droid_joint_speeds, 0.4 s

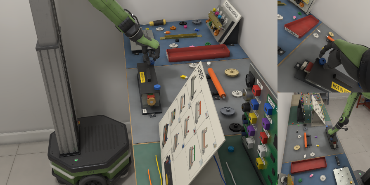R joints -54 96 119 -30 99, 366 -386 99, -1 2 -100, 100 -6 -1, 3, tips -1 36 124, 31 64 125, 7 44 70, -10 41 62. Torso joints 826. Base. Camera 158 -1817 843, 8 84 -53, 99 -14 -6

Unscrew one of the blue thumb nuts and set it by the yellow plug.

[0.00, 0.00, 0.00, 0.00, 0.00, 0.85, 0.044, -0.012, 0.000, -0.044, 0.013, 0.000, 0.000, 0.000, 0.000, 0.000, 0.000, 0.000, 0.000, 0.000, 0.000, 0.000]
